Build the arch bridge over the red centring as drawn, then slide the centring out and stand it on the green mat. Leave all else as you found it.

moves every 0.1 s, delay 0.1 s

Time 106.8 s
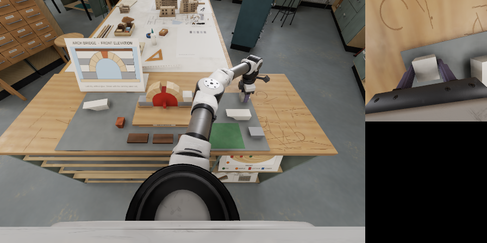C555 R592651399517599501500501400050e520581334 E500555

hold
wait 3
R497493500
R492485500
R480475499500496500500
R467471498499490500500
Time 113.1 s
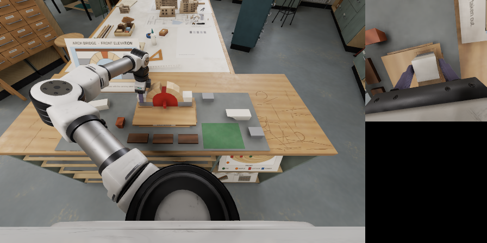C555 R442637386482598500500501600064e429557303 E500555

R507467501
R513457501500500499500
R523451502
R533455503500500498500
R544465505500500497500
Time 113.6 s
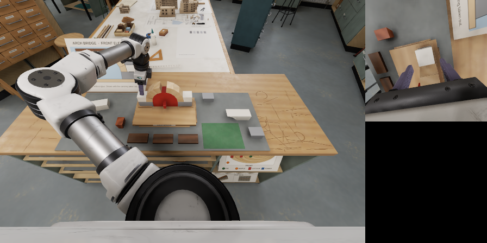C555 R448620387483599500500500600068e431548302 E500555

R552478507499500497500
R557491508499500497500
R558500508500500497500
R558507508500500497500e521509522
R558512507500500497500
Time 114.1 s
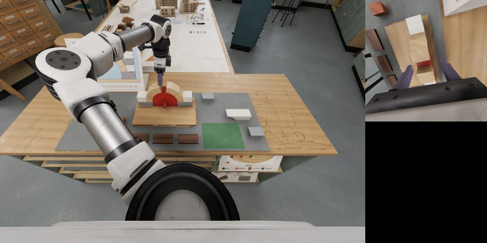C555 R474610390488599499500501600068e440544310 E500555

R557516508500500497500
R556519508500500496500
R555521507500500496500
R554524507500500497500
R554526507501500497500
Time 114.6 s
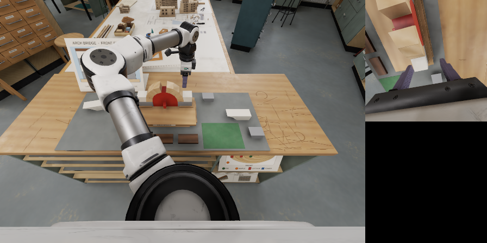C555 R503618394494600499500501600068e453550322 E500555

R553527507501500497500
R550529507500500497500
R548530506500500497500
R539529505
R528525504
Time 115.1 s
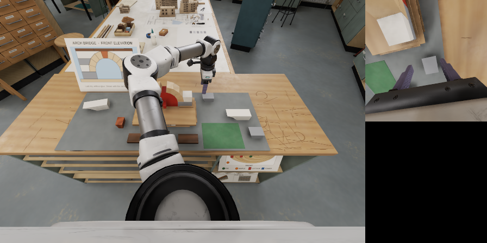C555 R529632398499600499500501600068e470560332 E500555

R515518503501500499500
R507510501
R501504500
hold
hold
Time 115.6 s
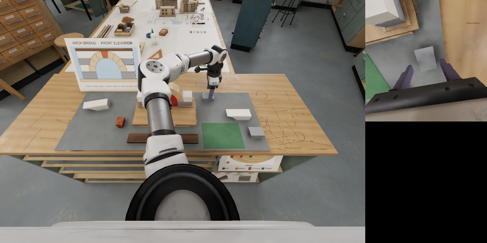C555 R537640399500600500500500600068e477565334 E500555

R500500500
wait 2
R500507501
R500516501
R500524501
R500525500
R501519500
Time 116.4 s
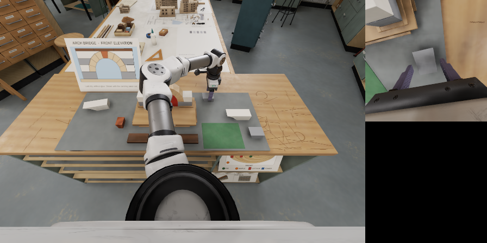C555 R537646399500600500500500600068e477568335 E500555

R501510500
R500504500
hold
hold
R500500500500500500472
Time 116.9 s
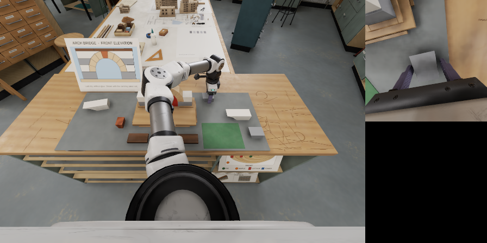C555 R537651399500600500500500600068e478571335 E500555

hold
hold
hold
hold
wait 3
R499493500
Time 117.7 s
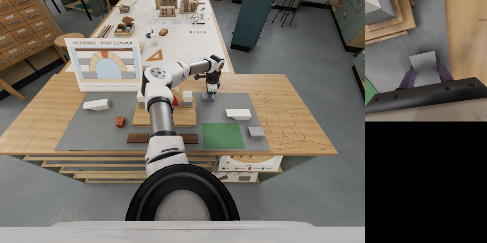C555 R537651399500600500500500600049e478571335 E500555

R498485499
R492472497
R484463493
R474458490
R467461486
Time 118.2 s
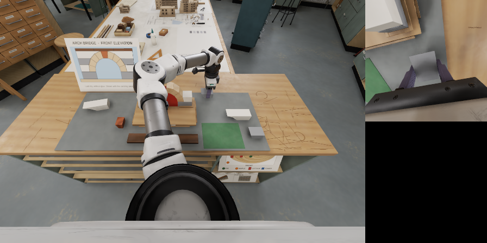C555 R533639397500600500500500600049e473564333 E500555

R461466484
R458471482499501500500
R457477483
R460484485
R469494489
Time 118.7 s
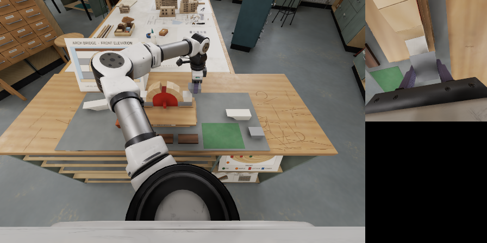C555 R513624389500600500501500600049e455553324 E500555

R480502493e485503491
R490506497
R496505499
hold
hold
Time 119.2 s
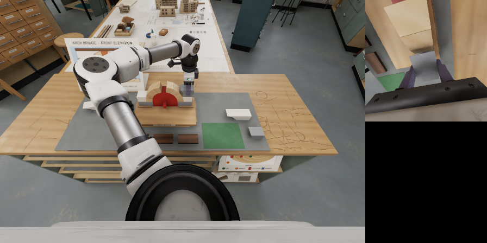C555 R505625386500600500501500600049e447553319 E500555

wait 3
R499501501
R498503501
R497505501
R497505500
R498505500
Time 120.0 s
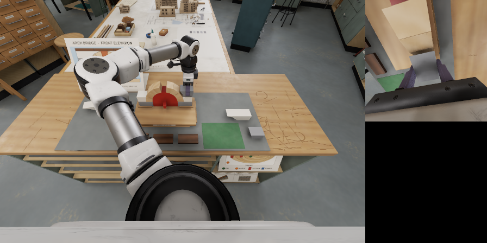C555 R504626387500600500501500600049e447553319 E500555

R498506500
R499505500
R499503500
R499502500500500500515
hold
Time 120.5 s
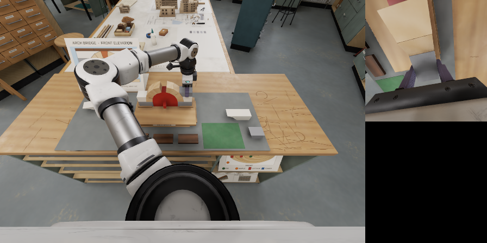C555 R504628387500600500501500600049e446555319 E500555

hold
hold
hold
hold
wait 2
R501492500
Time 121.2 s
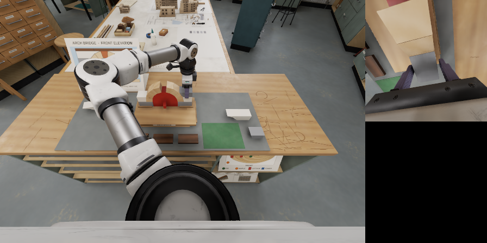C555 R503628387500600500501500600064e446555319 E500555

R502483499500500500504
R507470496500505500500
R514463492500512500500
R526469485500522500500
R535483480500529500500
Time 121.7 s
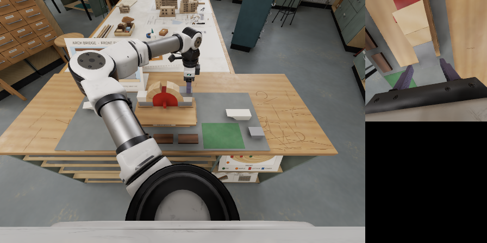C555 R507616385500600500512500599068e447549318 E500555

R538496478499533500500
R536503479499534500500
R534507480500534500500
R532508481500534500500
R531508482500534499500
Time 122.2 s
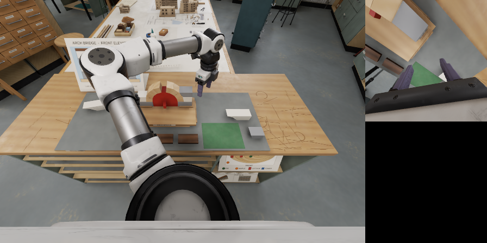C555 R526615374500600500565501576068e452549321 E500555

R530508482500534499500
R529508483500533500500
R529507483500533500500
R529508484500534500500
R528508484500534499500
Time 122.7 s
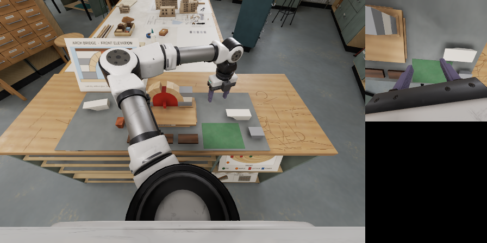C555 R541619365500600500597500525068e459552326 E500555

R528508483500534500500e517512510
R528508484500534500500
R528509484500534500500
R528509484500533499500
R528509484500533499500
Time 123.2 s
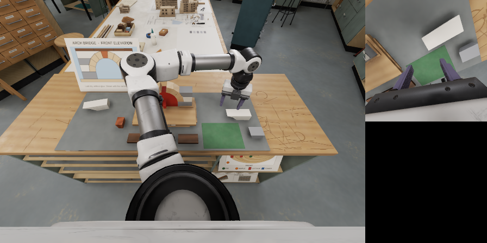C555 R555624357499600499594500465068e468557331 E500555

R529509483500534500500
R530510483500534500500
R531511483500534500500
R532512482500534500500
R534513481500534500500
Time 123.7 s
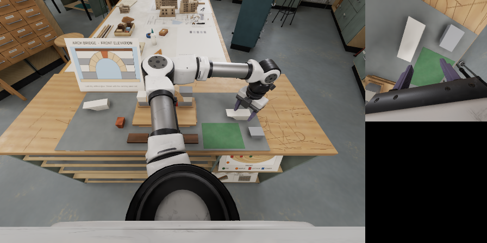C555 R571629348499600500557500418068e481561335 E500555

R536515480500533500500
R536516480500532499500
R532518481500526499500
R525518486500519500500
R515514491500511500500
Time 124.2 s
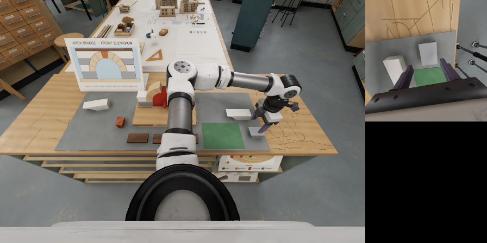C555 R588637338499600500508500400068e497567337 E500555

R507508496
R502503499
hold
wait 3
R500508500500501500500
R500516500501501500500
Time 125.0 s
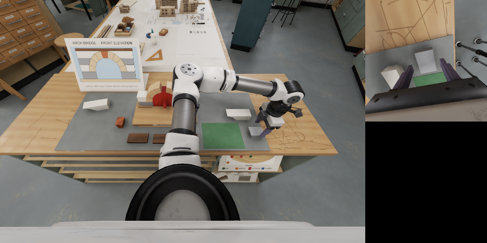C555 R591640337499600500501500400068e502569337 E500555

R500524500
R500525500
R499520500
R500511500
hold
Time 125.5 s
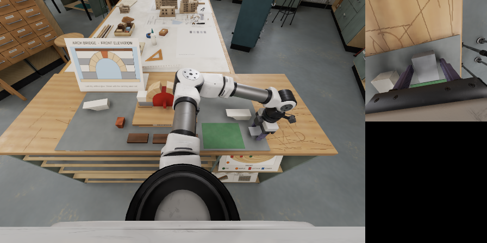C555 R591650337499600500500500400068e503574337 E500555

hold
hold
R500500500500500500472
hold
hold
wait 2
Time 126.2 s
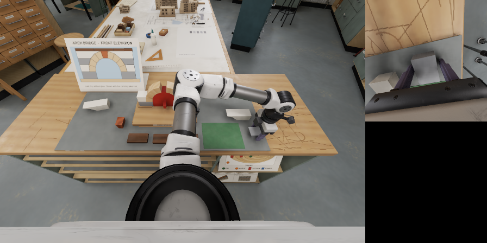C555 R591651337500600500500500400057e503574337 E500555

hold
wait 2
R498493501
R493485502
R482476506500496500500
R470470510500490500500
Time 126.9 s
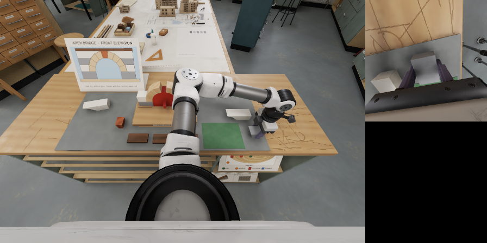C555 R590649337499600501500501400049e501573337 E500555

R460468514500483500500
R455471516500479500500e456487495
R452475516499476500500e454488492
R451477516499473500500e454486489
R450478517500471501500e453485486
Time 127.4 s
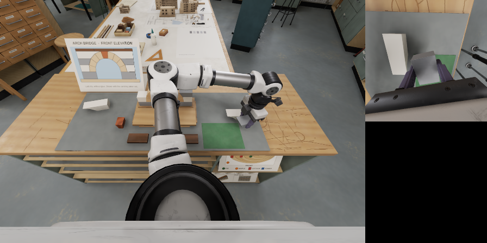C555 R570634344500600500529500404049e481565335 E500555

R450478517500470501500
R449480516500469500500
R449481517500468500500
R449482517499467500500
R451483516499466501500
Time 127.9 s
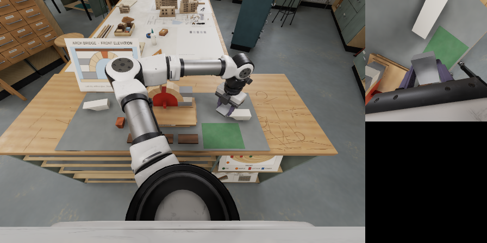C555 R544623352500600500575500433049e458558327 E500555

R452484516500466501500
R452485516500467501500
R452485516500467500500
R453485516500467500500
R453486516500467501500
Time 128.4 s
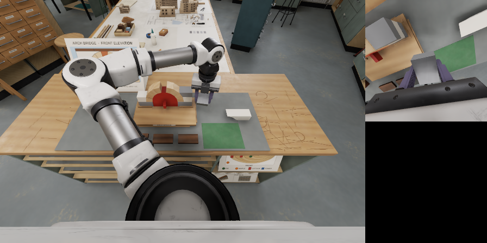C555 R519615360500600499599500487049e442552315 E500555

R452487516500467501500
R451488517500466500500
R451489517500466500500
R451490517500467501500
R449491517500467501500
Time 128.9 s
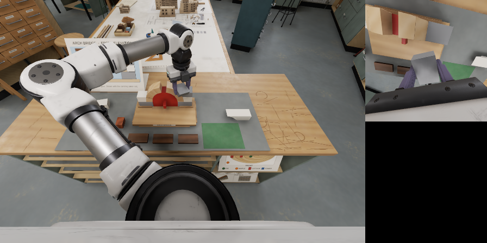C555 R494609369500600499589501546049e433547304 E500555

R448492517500467500500e490498486
R447495518500468500500e491501488
R447501518501469501500
R447506518501470501500
R450515517500472501500
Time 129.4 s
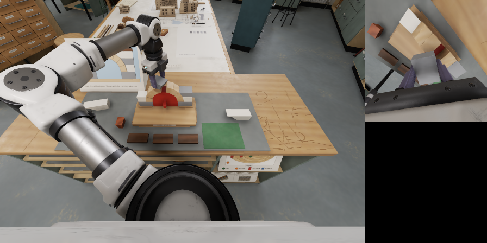C555 R468606378500600499549501587049e428545297 E500555

R453524516500474500500
R459531514500477501500
R466533512501481501500
R479528508501487501500
R491522505501493500500
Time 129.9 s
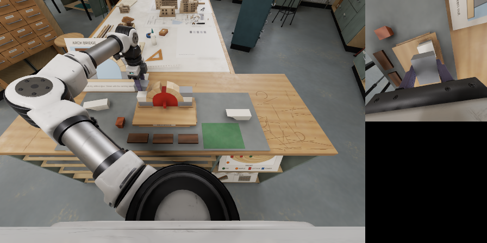C555 R445618385499600499507501600049e427552298 E500555

R498513503
R500507501500499500500
hold
hold
hold
